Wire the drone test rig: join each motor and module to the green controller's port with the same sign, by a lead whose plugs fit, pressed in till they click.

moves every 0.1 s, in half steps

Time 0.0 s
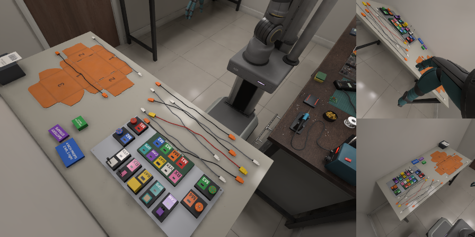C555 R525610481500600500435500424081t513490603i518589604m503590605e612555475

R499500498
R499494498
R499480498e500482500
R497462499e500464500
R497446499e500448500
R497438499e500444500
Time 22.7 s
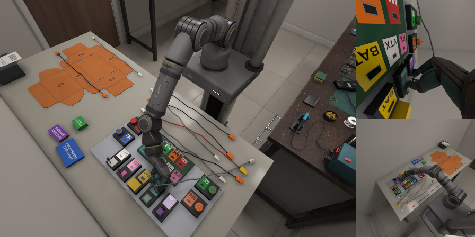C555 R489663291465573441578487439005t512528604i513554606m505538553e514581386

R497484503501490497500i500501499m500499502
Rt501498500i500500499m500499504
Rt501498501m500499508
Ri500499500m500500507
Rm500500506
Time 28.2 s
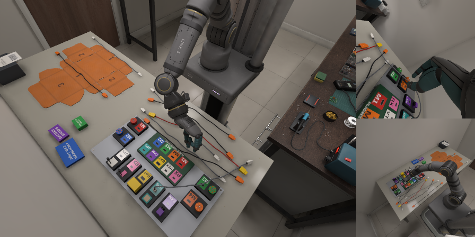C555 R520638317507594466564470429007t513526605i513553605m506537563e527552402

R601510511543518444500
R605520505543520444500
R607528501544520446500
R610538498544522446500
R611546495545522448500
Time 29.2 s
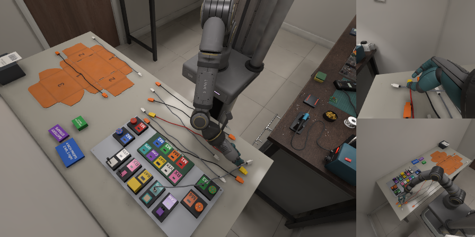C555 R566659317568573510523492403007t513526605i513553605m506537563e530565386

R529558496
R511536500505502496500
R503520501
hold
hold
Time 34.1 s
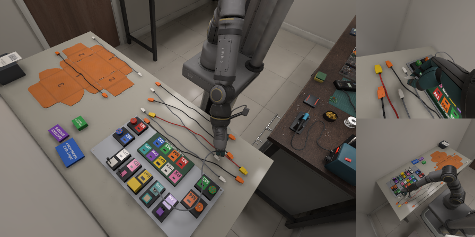C555 R545652320521598497470504405000t515532604i518547606m506538552e541549401

R400480500531528552500
R393486500532526554500
R387490501531524556500
R381494501530522559500
R374498502529520562500
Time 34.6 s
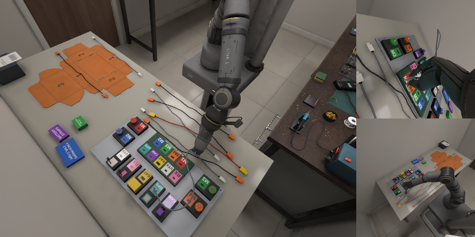C555 R521649321484597519450509414000t512532604i519547605m506538552e543552397

R366506503527518562500t503516494
R363514505525518563500
R360524508520516561500e495564439
R360532513518512556500
R372542516510508539500
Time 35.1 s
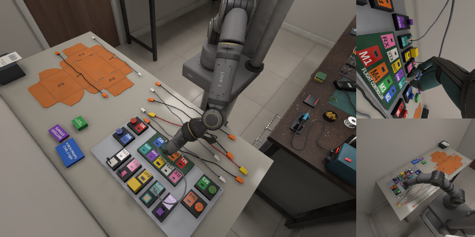C555 R492652324450577540437499422000t510533604i519546605m506538552e543563385

R391548519506504524500
R422548516
R449542513
R474530509t504510497i496489496
R485518506501500502500t504505499i496493498
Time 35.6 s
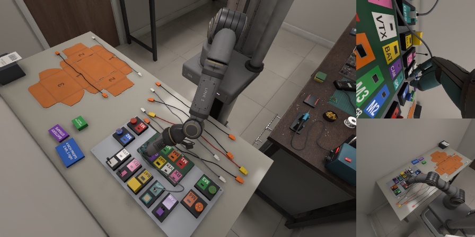C555 R476661327443570543436495424000t509533604i518547605m506538552e539571380

Rt504506498
Rt504508498i500490497
hold
hold
hold
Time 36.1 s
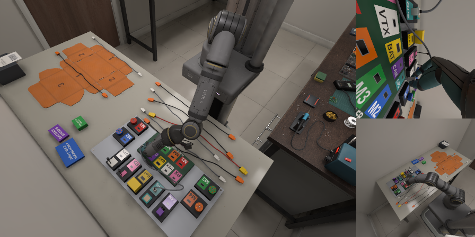C555 R475662327443570543436495424000t510531604i514548606m506538552e539572379

R500500500488508503500
R500500500476518506500
R500502500468526507500
R499504498466528508500
R497504499476520506500
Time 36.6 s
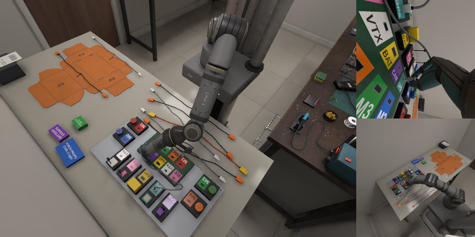C555 R476662327445574539427481434000t510531604i513548606m506538552e540574378

R498506501
R499506503496504502500
R499506503498502501500
R498508501495504504500
R498508501493504505500
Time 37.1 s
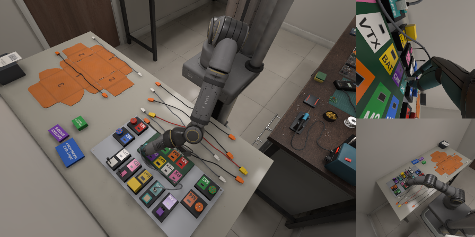C555 R475664327446575538424476439000t510531604i513548606m506538552e541576377

hold
R499504503t503511497i502488496
Rt504513496i502486495
Rt504515495i503484494
Rt504516494i503482492
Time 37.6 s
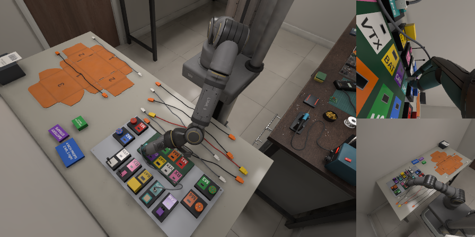C555 R476664327445575537424473441000t510532604i514548606m506538552e542577377

Rt505518493i504480491
hold
Ri500480491
hold
hold
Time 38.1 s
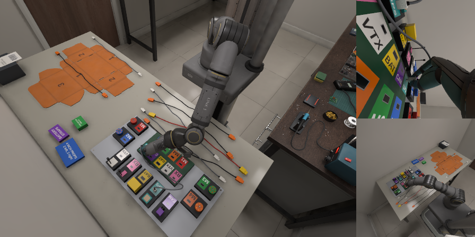C555 R476664327445575537424473441000t508533604i514547606m506538552e542577376

R498492501502500499500t506516494i503482492
R498486501503498497500t506514495i503483493
R498482501505498496500t505511497i501486495
R498486501505496496500t505507498i500491497
R500492500t505506498i501492497m500500501
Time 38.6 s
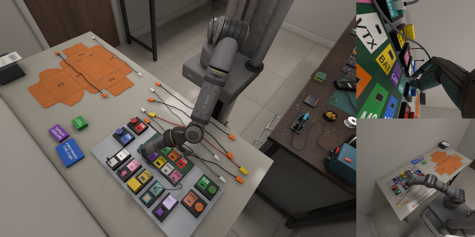C555 R475662327446575538424476439000t509532604i513547606m506538552e541575377

Rm500499502
Rt504507498m500499503
R498498501i501492498
hold
hold
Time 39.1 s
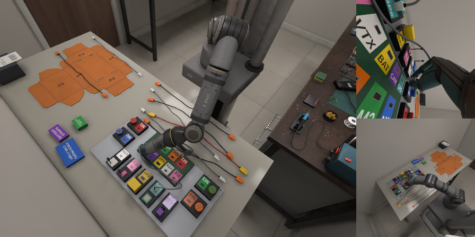C555 R476662327446575538425476438000t510531604i514548606m506537555e541575378

Rm500500501
hold
R501492502
R502480506
R515456515500500496500
R532430530498498490500
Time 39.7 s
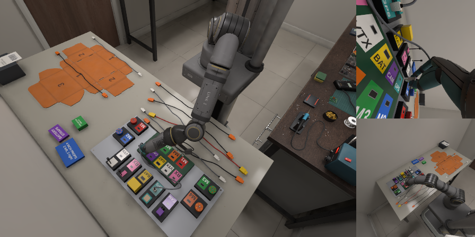C555 R476659327446575538425477438000t510531604i514548606m506537556e541572379

R556416543496492480500
R577416552492484466500t503508498i501490497
R592428552486476454500t503510497i501489496m500500499
R600446546483470446500t503511497i501488496m500501498
R603462536478466444500t503512496i502488495
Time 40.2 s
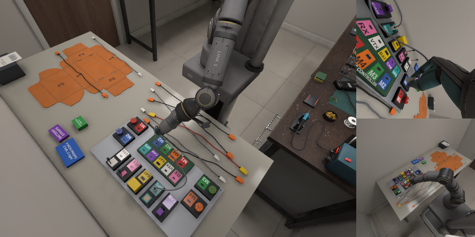C555 R493644336462589526429490430000t510531604i513547606m506537555e544550399

R601476526476464445500t504513496i503487495m500501498
R597486517472462447500
R592494510471460449500
R587500504470458450500i500487495
R582504499469456453500
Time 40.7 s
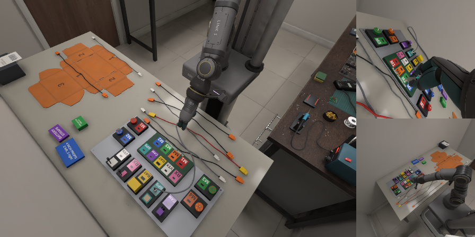C555 R514641339494600502449498414000t510532604i516547606m506538553e544542418

R583510495470456452500
R586514491472454451500
R591520489479452450500
R595524483483450451500
R601528476490448452500e475530426
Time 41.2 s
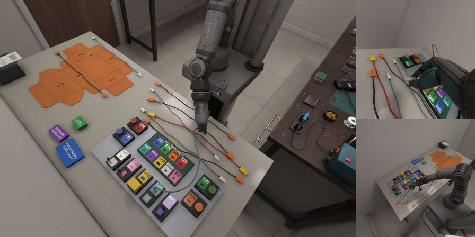C555 R533644337529595487479493403000t510531605i513547606m506538553e541543416

R608534467495446452500
R613542460500444454500t503513496
R617550454503444457500
R619560448507446460500
R620568446508448464500
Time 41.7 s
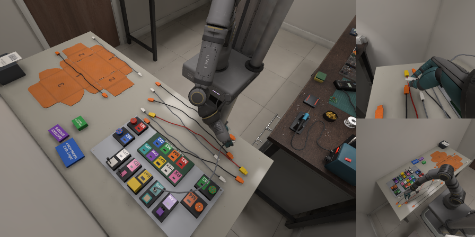C555 R558653328559580505516494402000t510531605i513547606m506538553e536555395

R612576447507458471500
R595580452506470480500
R571574463503482488500t502513496
R544562476
R522544486
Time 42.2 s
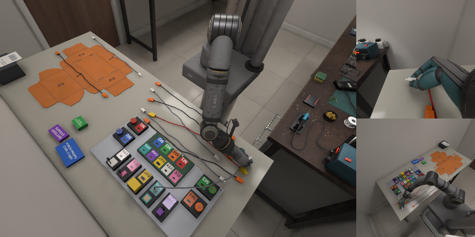C555 R577668320567570523537495407000t509531605i513547606m506538553e536575379

R508526494t502511497i502488496
R501512497500500500500t503507498i502491497
Rt503506498i501493497m500499501
Rt501503499i500496499m500500501
Rt499500500i499500500m500501500
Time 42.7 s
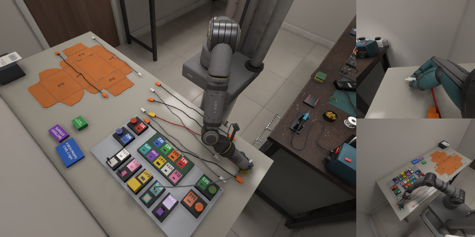C555 R579671319567570523537495407000t509531605i513548606m506538554e537578377

Rt499499500i500501500m500501499
Rt499498500
Rt499497500i500501499
Rt499496500i500502499
Rt500492500i499505499m500500502
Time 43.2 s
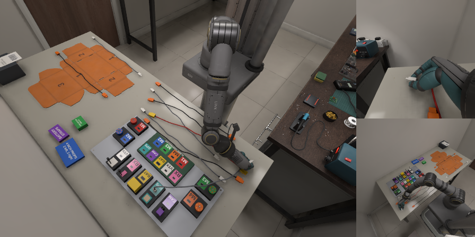C555 R579671319567570523537495407002t509530604i513550606m506539553e537578377

Rt502492500m500498504
Rt503493500i500502500m500498507
Rt503496500m500499504
R498494501t502500500m499501503
R496488500t501503500m499500502
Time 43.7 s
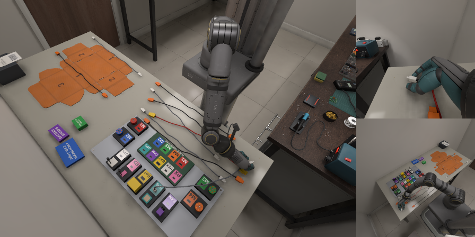C555 R579671319567570523537495407010t513522604i513554605m506537559e537578377

R490478498t500503500
R480472494m500500502
R471470489
R463474485m500500502
R465478485
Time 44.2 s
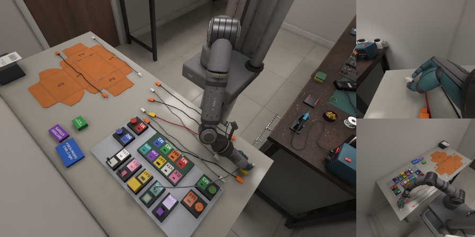C555 R575666317567570523537495407007t513525604i513554605m505537562e536575378

R468484488
R479490492
R488494497
hold
hold
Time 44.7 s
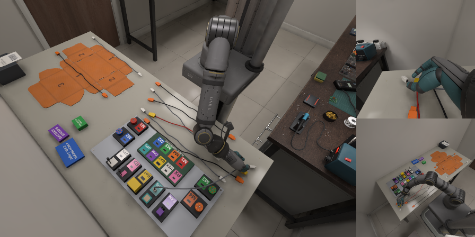C555 R571664315567570523537495407007t513525604i513554605m505537563e535575378

hold
hold
R498498501
hold
hold
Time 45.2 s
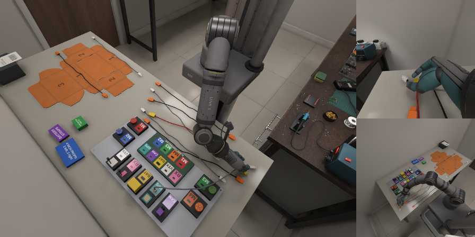C555 R571664315567570523537495407007t513525604i513554605m505537563e535575378

hold
hold
hold
hold
hold
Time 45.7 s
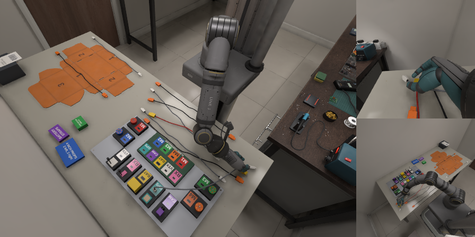C555 R570664315567570523537495407007t513525604i513554605m505537563e535575378

hold
hold
hold
R498498501498506501500t500499500
R496498502499516503500t500504499i500495499m500500499
